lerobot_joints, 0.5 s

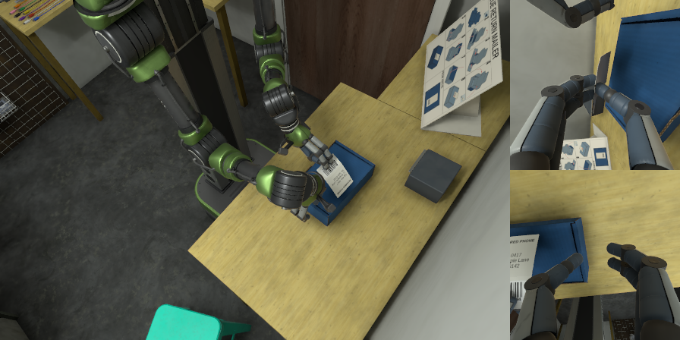R joints 2 16 102 43 -110 110, 545 -170 963, 0 0 -100, -6 -100 0, 34, tips 0 -26 146, 12 25 147, -12 25 147. L joints -44 -1 117 -16 -98 36, 505 -36 989, 90 -5 -44, -44 3 -90, 0, tips 0 8 145, 12 -6 146, -12 -5 146. Torso joints 668. Base. Camera 798 -505 1913, -42 30 -86, 75 64 -14
{"right_j1.pos": 2.4, "right_j2.pos": 15.7, "right_j3.pos": 102.4, "right_j4.pos": 43.2, "right_j5.pos": -110.2, "right_j6.pos": 109.5, "right_grip.pos": 27, "right_thumb_x.pos": 0.0, "right_thumb_y.pos": -26.0, "right_thumb_z.pos": 145.8, "right_index_x.pos": 11.5, "right_index_y.pos": 24.7, "right_index_z.pos": 147.0, "right_middle_x.pos": -11.5, "right_middle_y.pos": 25.2, "right_middle_z.pos": 146.6, "left_j1.pos": -44.4, "left_j2.pos": -1.0, "left_j3.pos": 117.1, "left_j4.pos": -15.9, "left_j5.pos": -97.7, "left_j6.pos": 36.3, "left_grip.pos": 0, "left_thumb_x.pos": 0.0, "left_thumb_y.pos": 7.6, "left_thumb_z.pos": 144.7, "left_index_x.pos": 11.5, "left_index_y.pos": -5.6, "left_index_z.pos": 146.0, "left_middle_x.pos": -11.5, "left_middle_y.pos": -5.1, "left_middle_z.pos": 145.6, "t1.pos": 668.4, "forward.pos": 0.0, "left.pos": 0.0, "turn_left.pos": 0.0}

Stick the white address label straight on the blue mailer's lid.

{"right_j1.pos": 2.3, "right_j2.pos": 15.7, "right_j3.pos": 102.3, "right_j4.pos": 43.2, "right_j5.pos": -110.1, "right_j6.pos": 109.5, "right_grip.pos": 27, "right_thumb_x.pos": 0.0, "right_thumb_y.pos": -26.0, "right_thumb_z.pos": 145.8, "right_index_x.pos": 11.5, "right_index_y.pos": 24.6, "right_index_z.pos": 147.1, "right_middle_x.pos": -11.5, "right_middle_y.pos": 24.6, "right_middle_z.pos": 147.1, "left_j1.pos": -46.2, "left_j2.pos": -4.2, "left_j3.pos": 116.2, "left_j4.pos": -16.0, "left_j5.pos": -94.3, "left_j6.pos": 38.7, "left_grip.pos": 0, "left_thumb_x.pos": 0.0, "left_thumb_y.pos": 0.5, "left_thumb_z.pos": 141.7, "left_index_x.pos": 11.5, "left_index_y.pos": 1.5, "left_index_z.pos": 143.0, "left_middle_x.pos": -11.5, "left_middle_y.pos": 1.9, "left_middle_z.pos": 142.4, "t1.pos": 668.4, "forward.pos": 0.1, "left.pos": -0.1, "turn_left.pos": 0.0}
